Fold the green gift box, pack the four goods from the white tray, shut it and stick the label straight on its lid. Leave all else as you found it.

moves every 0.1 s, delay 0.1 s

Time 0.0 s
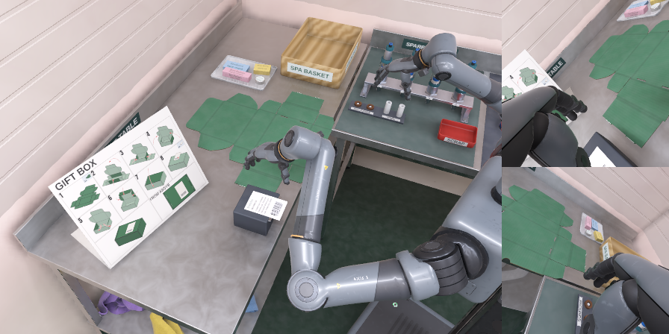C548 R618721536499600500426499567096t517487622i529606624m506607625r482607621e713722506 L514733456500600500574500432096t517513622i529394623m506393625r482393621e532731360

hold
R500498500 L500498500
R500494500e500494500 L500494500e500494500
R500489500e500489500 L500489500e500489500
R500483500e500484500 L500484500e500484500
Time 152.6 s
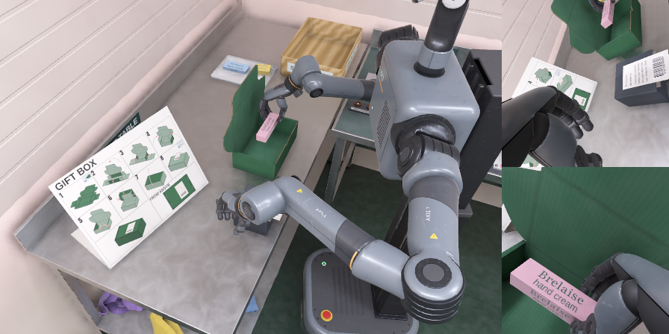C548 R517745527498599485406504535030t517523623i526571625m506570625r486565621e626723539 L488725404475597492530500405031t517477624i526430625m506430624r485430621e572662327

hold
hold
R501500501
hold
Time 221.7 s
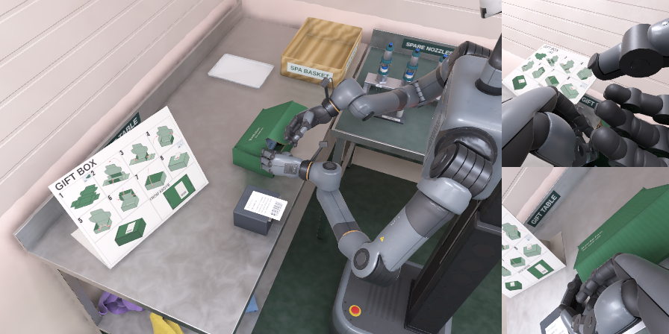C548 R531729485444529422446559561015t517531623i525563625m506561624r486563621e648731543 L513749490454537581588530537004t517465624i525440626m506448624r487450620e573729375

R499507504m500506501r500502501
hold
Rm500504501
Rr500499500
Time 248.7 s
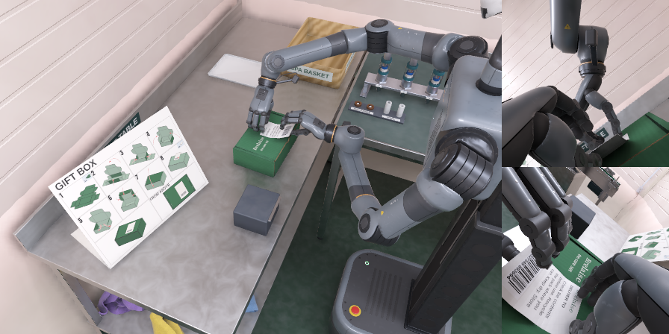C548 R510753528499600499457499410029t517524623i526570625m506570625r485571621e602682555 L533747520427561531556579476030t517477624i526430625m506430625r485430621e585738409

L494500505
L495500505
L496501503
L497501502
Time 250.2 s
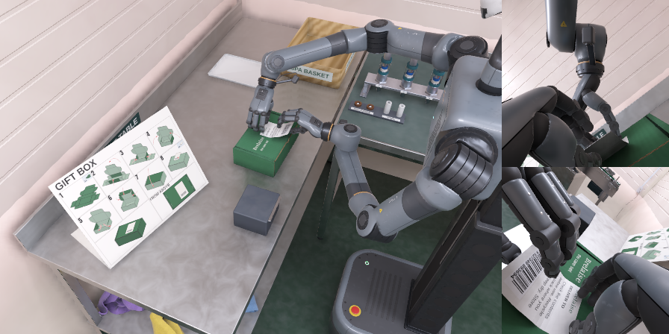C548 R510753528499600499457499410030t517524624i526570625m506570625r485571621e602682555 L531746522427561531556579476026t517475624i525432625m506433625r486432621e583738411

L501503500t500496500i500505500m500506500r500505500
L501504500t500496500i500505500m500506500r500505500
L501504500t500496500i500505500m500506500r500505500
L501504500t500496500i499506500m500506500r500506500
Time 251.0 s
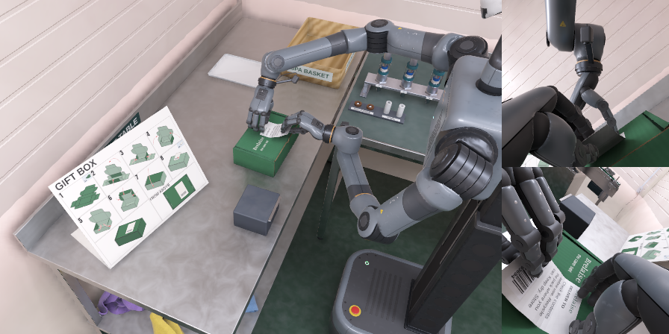C548 R510753528499600499457499410030t517524624i526570625m506570625r485571621e602682555 L532748521427561531556579476003t517465624i524445625m506447625r487445621e584738410

L500502500t500495500m500501499
Lt500495500
L499501501t500496499i500504499m500503499r500504500
L499501501t500493497i499506498m500505498
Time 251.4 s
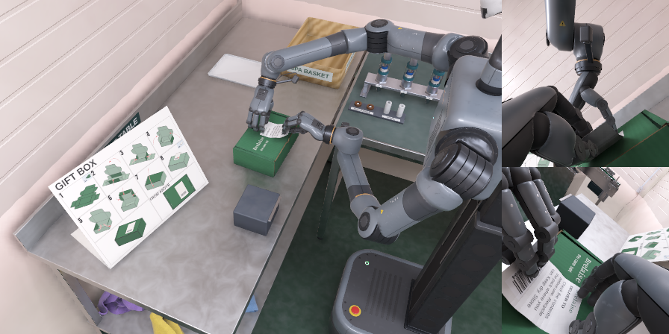C548 R510753528499600499457499410030t517524624i526570625m506570625r485571621e602682555 L532749521427561531556579476000t517462624i524447625m506447625r487449621e584738410

Lt501490496i499509497m500506498
Rt498493500 Lt501489496i499507497
Lt501488496
R501504503
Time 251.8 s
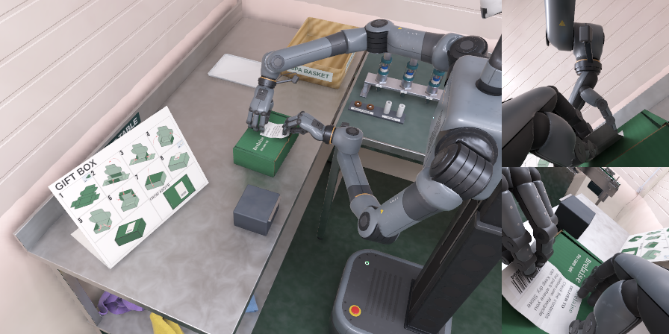C548 R510753528499600499457499410030t517524623i526570625m506570625r485571621e602682555 L532749521427561531556579476000t517462624i524449625m506449625r487452621e584738410

R501495503
R502485504t498494501
R504476507t500501501
R508472513t501505500 L500499500
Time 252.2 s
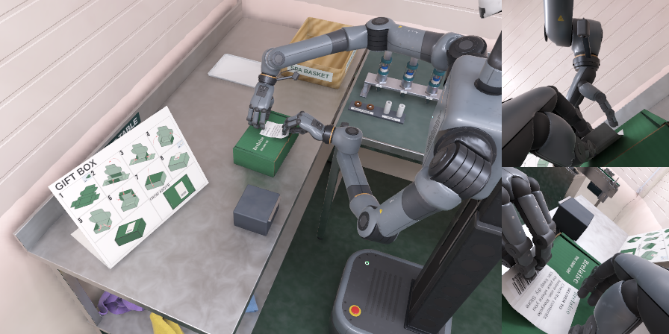C548 R510749530499600499457499410037t515517624i526570625m506570625r485571621e603681556 L532749521427562531557579476000t516461623i524449625m506449625r487452621e584738410

R514469521t502506500e516482515 L497494501
R518468528e521481517 L493489503
R518471528e518485514 L490487504
R514477522e516488510 L489487505
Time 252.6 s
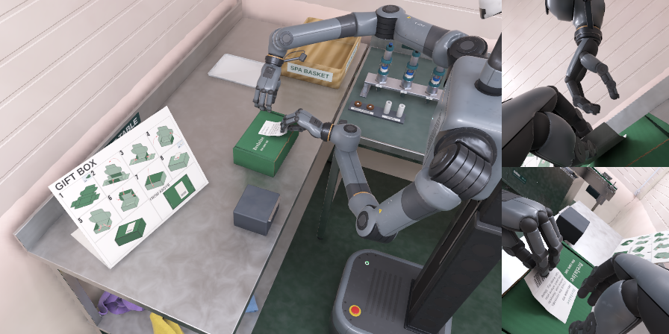C548 R516736540499600499457499410031t517523624i526570625m506570625r485571621e610674562 L530746522427562531557579476000t516461623i524449625m506449625r487452621e584738411

R508487512 L488488504
L489490504
R500500499 L493494502
hold
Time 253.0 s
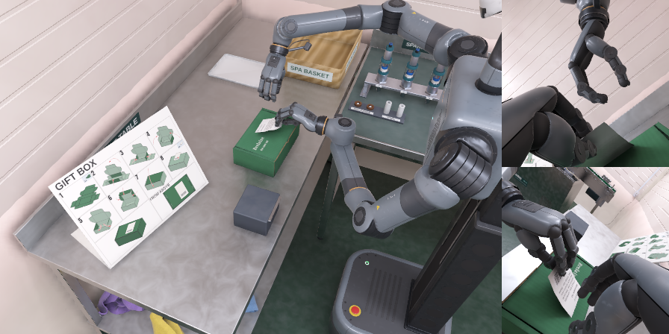C548 R519731544499600499457498410031t517523624i526570625m506570625r485571621e614671565 L525741524427562531557579476000t516461623i524449625m506449625r487452621e581736413

L500500500
hold
hold
hold
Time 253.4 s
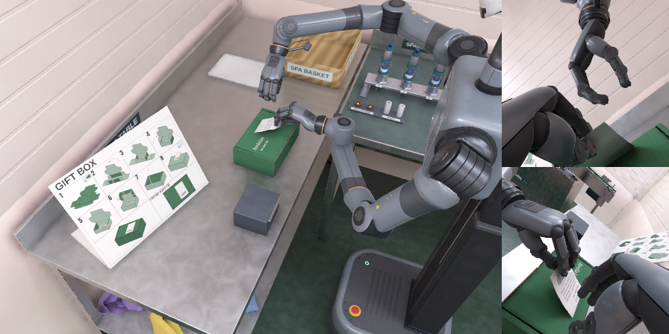C548 R519732544499600499457498410031t517523624i526570625m506570625r485571621e614671565 L525741524427561531557579476000t516461623i524449625m506449625r487452621e581736413

L500499499
R500500500 L501499499t503489497m500505498
hold
hold
hold
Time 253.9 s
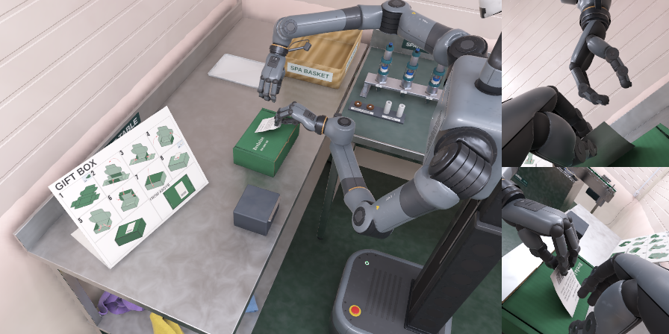C548 R519732544499600499457498410031t517523624i526570625m506570625r485571621e614671565 L525741524427561531557579476000t517461624i524449625m506449625r487452621e581736413

L497491500
L494483501500501500500
L490487503500503500500
L489498504500504500500
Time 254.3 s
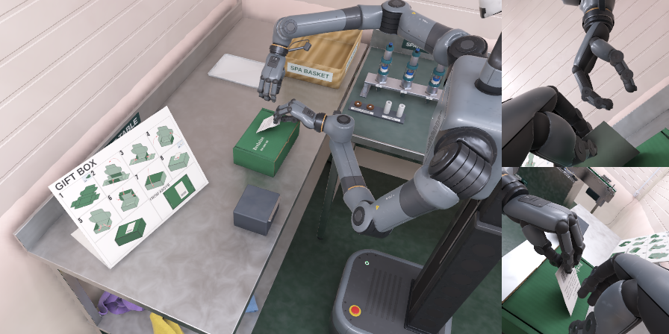C548 R519732544499600499457498410031t517523624i526570625m506570625r485571621e614671565 L524737524428562531556579476000t517461624i524449625m506449625r487452621e581736413

L496510500
L505517497e499501494
L510520495
L510520495
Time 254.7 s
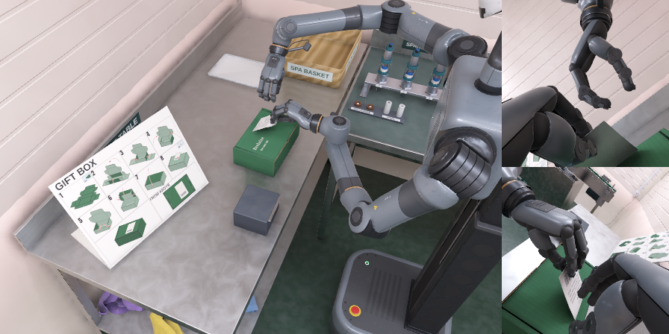C548 R519732544499600499457499410031t517523624i526570625m506570625r485571621e614671565 L522740524429562534556579474000t517461624i524449625m506449625r487452621e579735412

L508520496
L506518497
L503510498
L501503499
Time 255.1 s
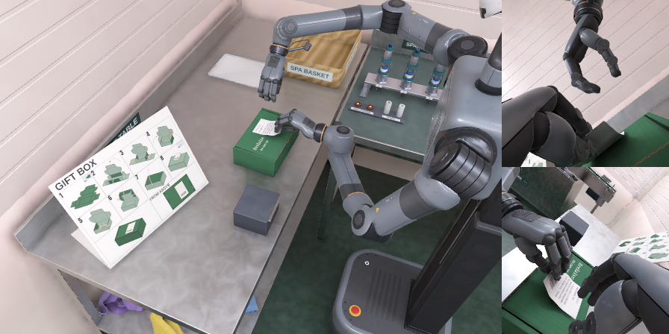C548 R519732544499600499457498410031t517523624i526570625m506570625r485571621e614671565 L526749523429561534555579474000t517461624i524449625m506449625r487452621e580737410

hold
hold
R497508492 L500500499500502500500
R493516483 L500500498500503500500
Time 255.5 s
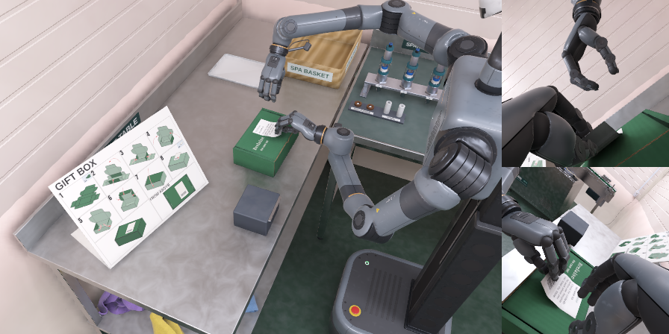C548 R519732544499600499457498410031t517523624i526570625m506570625r485571621e614671565 L526750523429562534556579474000t517461624i524449625m506449625r487452621e581737410

R490524475
R487527471
R488530471
R491530476
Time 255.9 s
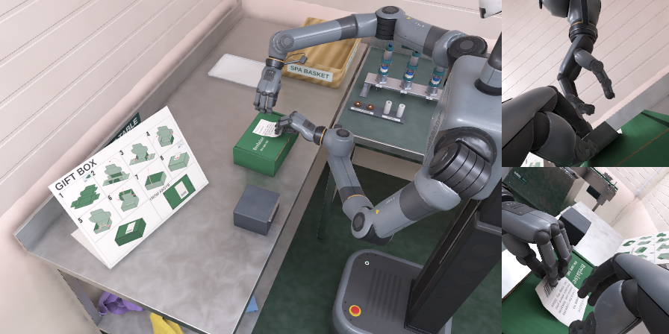C548 R515741534499600499457498410031t517523624i526570625m506570625r485571621e609676562 L526750522430561535555579472000t517461624i524449625m506449625r487452621e580737408

R495526486e490510491
R498521495
R500515500
R501512500 Lt501489496m500505497
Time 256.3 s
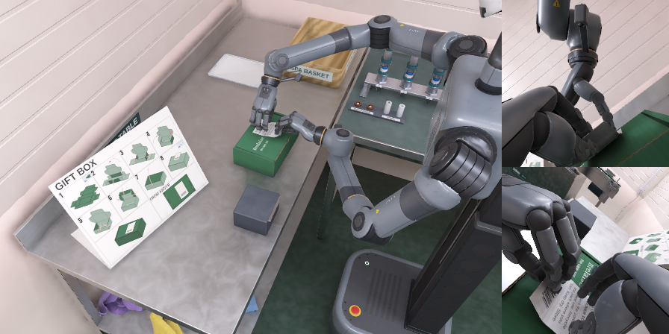C548 R512752528499600499457498410031t517523624i526570625m506570625r485571621e605681558 L526750522430562535555579472000t517461624i524449625m506449625r487452621e580736408

R501509502
Rt500501499
R501510502
hold
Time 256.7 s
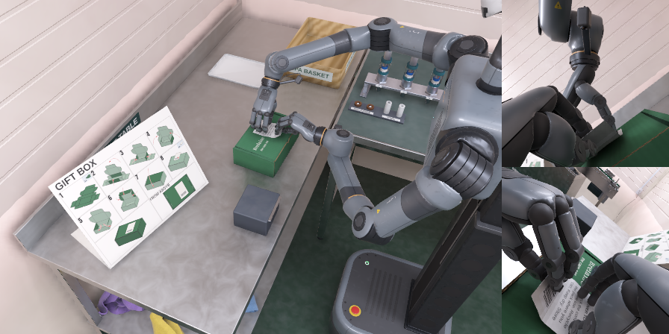C548 R512753527499600498457498410030t517523624i526570624m506570625r485571621e605682557 L526750522430562535555579472000t517461624i524449625m506449625r487452621e580736408

Lt501492497i500505498m500504498
L499498500t500497499i500502499m500501499
Rt499501500 L499497500t500501500i500499500m500499500r500499500
L500496500t500501500i500498500m500498500r500498500
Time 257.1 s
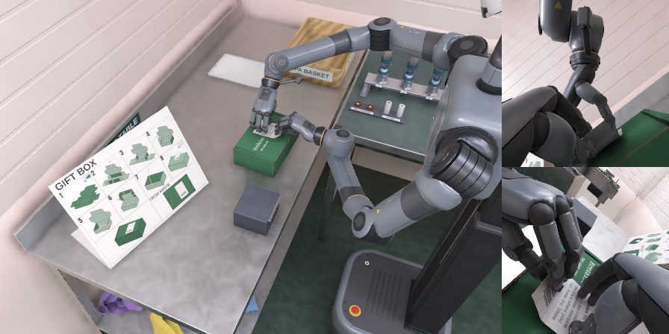C548 R512753527499600498457497410031t517523623i526570624m506570625r485571621e605682557 L526750522430562535555579472000t517462624i524449625m506449625r487452621e580736408

R501509501 L500496500t500501500i500497500m500497500r500497500
L500495501t500501499i500497500m500497500r500497500
Rt499502501 L500495501t500503499i501493500m500493500r499493500
L500495500t499508498i501488500m500488500r499488500
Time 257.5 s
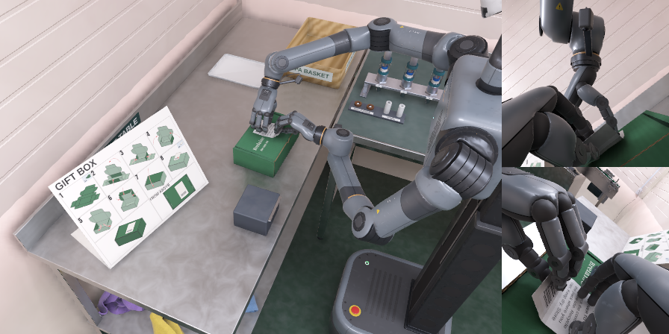C548 R512753527499600498457498410031t517523623i526570624m506570625r485571621e605682557 L526749522429561535555579472004t517467625i524446624m506447625r487450621e580736408

L501495500t499514498i501484500m500484500r498483501
L501495500t499514498i501487500m500486500r499488500
L501495501t499511498r499491500
Rt499501499i500501501 Lt499507498r499494499
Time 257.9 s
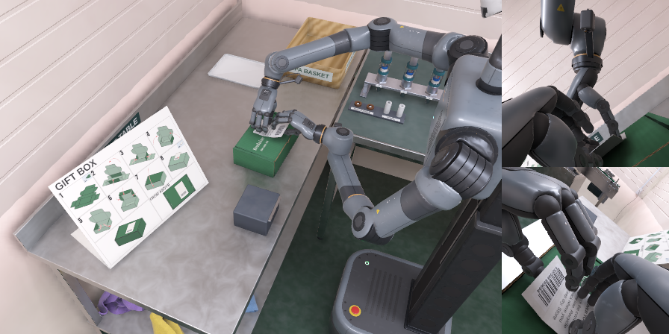C548 R512753527499600498457498410030t517524624i526570624m506570625r485571621e605682557 L526747522429561535555579472033t518480623i526431624m506431625r486434622e580736408

Rt499501499
Lt498502500
Ri500502501 Lt498500500
Lt498498501
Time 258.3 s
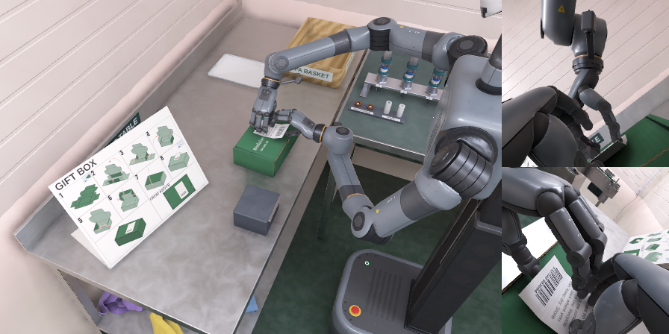C548 R512753527499600498457498410029t518524623i526569625m506570625r485571621e605682557 L526747522429561535554579472042t517487622i526428624m506428625r485428621e580736408

Rt498500500 Lt499496500
Lt499496501
Rt498499500i500502500 Lt499495500
R501509502
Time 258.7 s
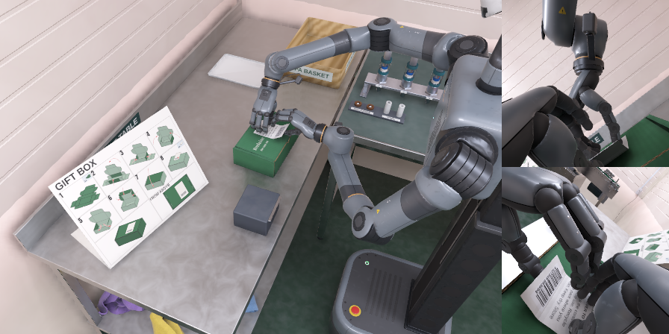C548 R512753527499600498457497410029t517525623i526569625m506570625r485571621e605682557 L526747522429561535554579472040t516484623i526428624m506428625r485428621e580736408

R501510502 Lt500496500
R501511502i500502500 Lt500496500
Rt498498501m500499500 L500500500
L500501500
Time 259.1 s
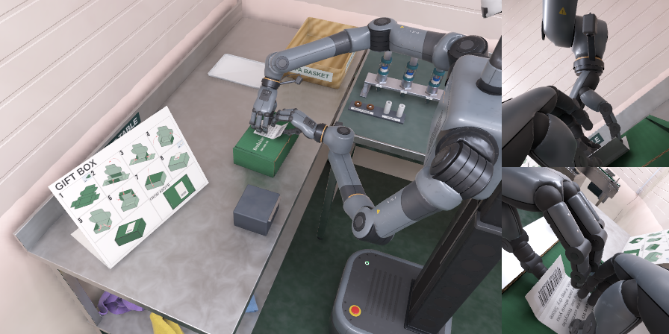C548 R512753527498600498457498410029t517525623i526570625m506571625r485571621e605682557 L526746522429561536554579472036t516481623i526428624m506428625r485428621e580736408

L499502500
Rt498497501 L500501500
L501501500
Rt498496501 L501501500
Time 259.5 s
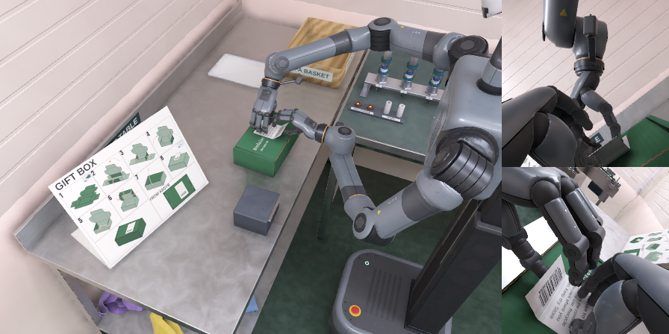C548 R512753527499600499457499410028t517525623i526570625m506570625r485571621e605682557 L527746521429561535555579472034t516479623i526428624m506428625r485428621e580736408

L501501499
L501501499
Rt498495501 L501501500
L500501500
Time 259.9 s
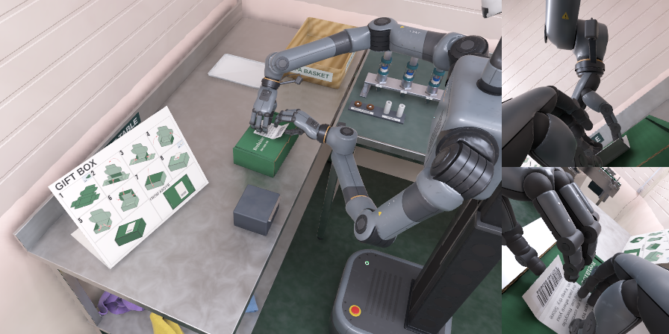C548 R512753527499600499457499410028t517525623i526570625m506570625r485571621e605682557 L529746521429561536555579472034t516479623i526428624m506428625r485428621e581737407

hold
Rt497494501
hold
hold
hold
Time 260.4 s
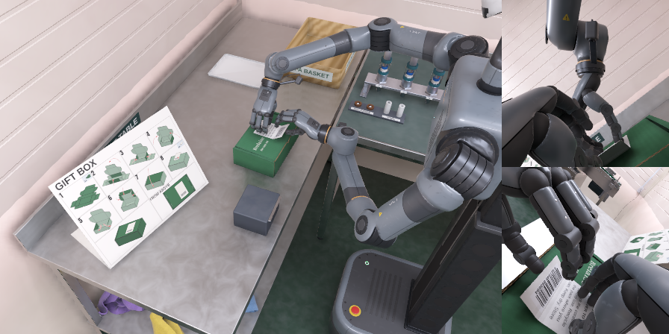C548 R512753527499600499456499410028t517525624i526570625m506570625r485571621e605682557 L529746520429561536555579472034t516479623i526428624m506428625r485428621e581737407

Rt498493501
L497502503
L497503503
hold
hold
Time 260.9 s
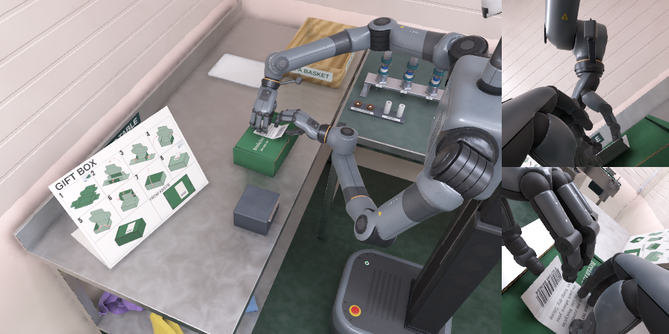C548 R512753527499600499457499410029t517525624i526570625m506569625r485571621e605682557 L529746521429561535555579472034t516479623i526428624m506428625r485428621e581737407

Rt497492500
Ri500501501
Rm500501500
R501511503i500502501 L501502500
L504501498
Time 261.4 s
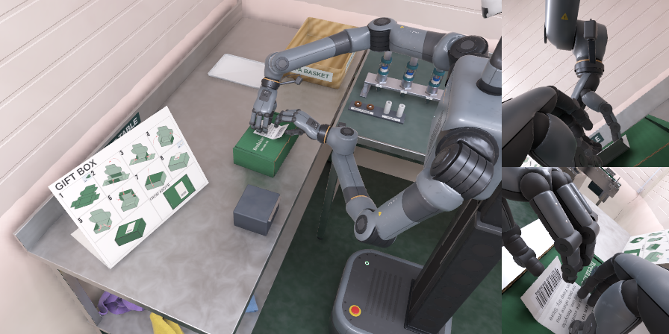C548 R512753527499600499457498410029t517523623i526569625m506569624r485571621e605682557 L529746521429561536555579472034t516479623i526428624m506428625r485428621e581737407

Rt498493501 L507501497
L510499493
L511496487
R501505503i500503500 L508491479
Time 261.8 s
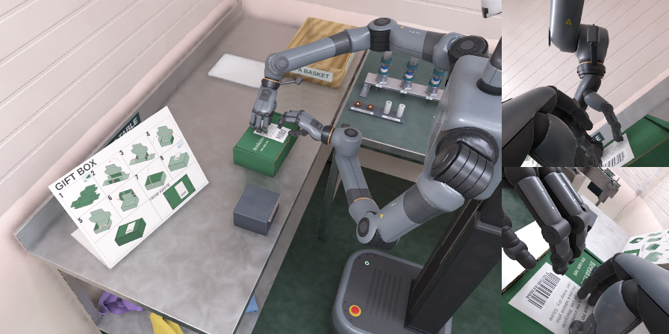C548 R512753527499600498456498410030t517523623i526569625m506570624r485571621e605682557 L532746518429561535555579472034t516479623i526428624m506428625r485428621e583738405

R501492503i500504500 L501485471
R507482499t498494501 L496480465e498499465
R521478490500501500500t500502500i500499500e521483519 L495477462e497496463
R531485484500501500500t502505500e526483520 L496478464500500500500e499494466
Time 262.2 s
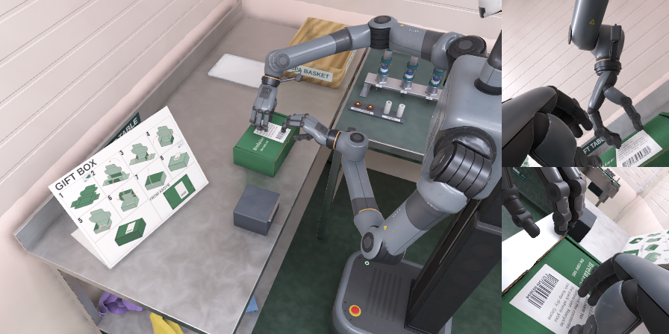C548 R513750527499600499457499410038t515517624i526572625m506570624r485571621e607680559 L533740507430562535555579472034t516479623i526428624m506428625r485428621e584739392

R529493485t502506500e522488515 L497481470
R519501490i500499500 L497488480
R509509496
R502514499 L498500499
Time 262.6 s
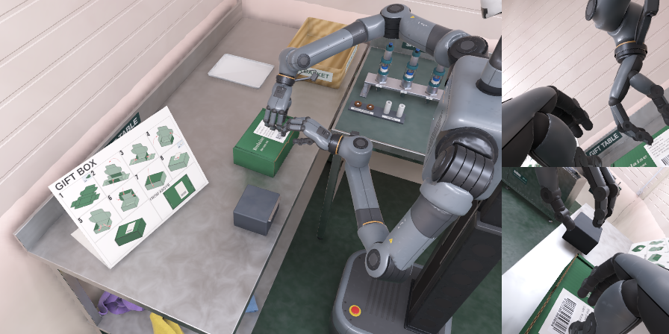C548 R525746521499600499456499410031t516522624i526571625m506570624r485571621e616675566 L532731493430562536555579472034t516479623i526428624m506428625r485428621e584737380

R500515500
R500514500
R500514500
R500512500500501500500
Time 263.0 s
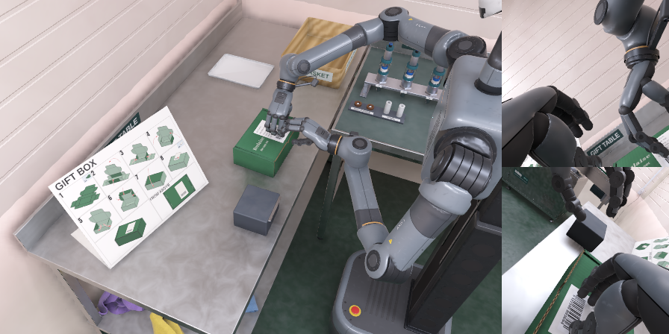C548 R525752521499600499456498410031t517523624i526570625m506570624r485571621e615678565 L532731493430562535555579472034t516479623i526428624m506428625r485428621e584736380

R500507500
R500502500
R498492501
R490486505
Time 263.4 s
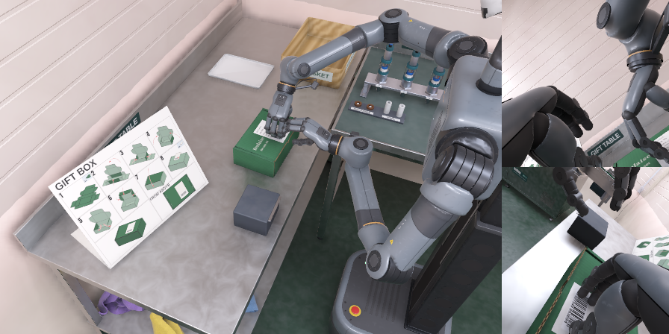C548 R525754521499600499455499411031t516523624i526570625m506570624r485571621e615679565 L532731493430562535555579472034t516479623i526428624m506428625r485428621e584736380

R475488513e484499490
R466495517e474505482
R465499516e470506478
R474504512
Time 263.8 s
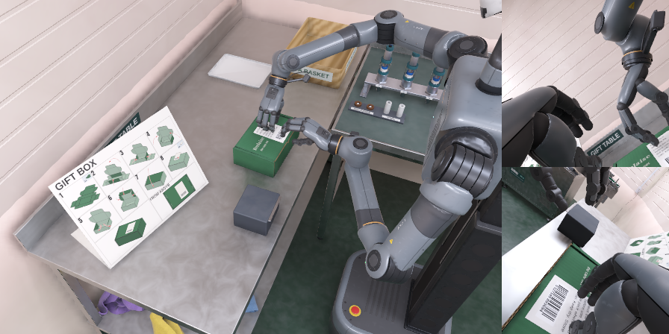C548 R516749526499600499455498411030t517523624i526570625m506570624r485571621e609679561 L532731493430562535555579472034t516479623i526428624m506428625r485428621e584736380

R486507507
R496509503
R500511501
R500510500
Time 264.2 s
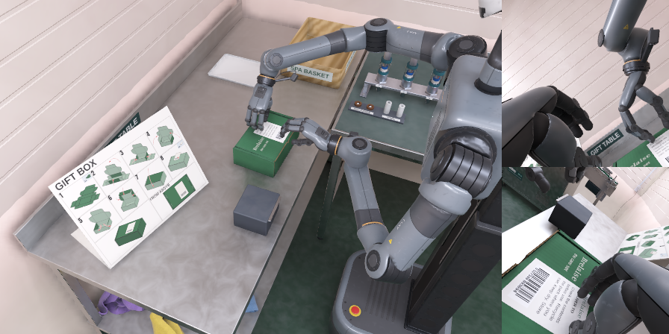C548 R509752529500600498455498411030t517523624i526570625m506570624r485571621e602682555 L531732493430562535555579472034t516479623i526428624m506428625r485428621e584736380

R500508500
hold
Rt500501499 L498501501
R501508501
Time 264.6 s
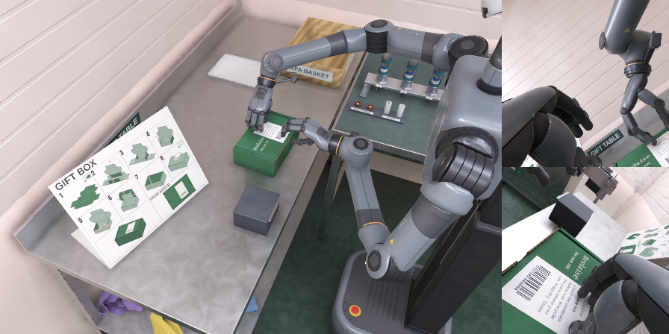C548 R509753529499600499455499411031t517523624i526570625m506570624r485571621e601682554 L532731493430562536555579472034t516479623i526428624m506428625r485428621e584736380

hold
Rt500502500
Rt500501500i500499499
Rt500505500i500497499m500499500
Rt501509499i500494499m500498500 L499500500
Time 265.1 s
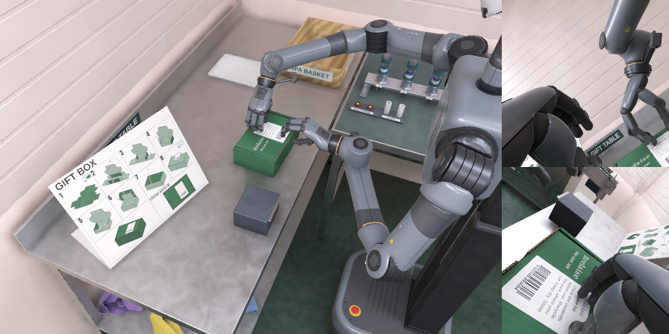C548 R509753529499600499455499411031t517522623i526570624m506570624r485571621e602682554 L532731493430562535555579472034t516479623i526428624m506428625r485428621e584736380

Rt501511498i500494499m500497499
hold
Rt500507499i500499500m500499500
Rt500503500i500503501
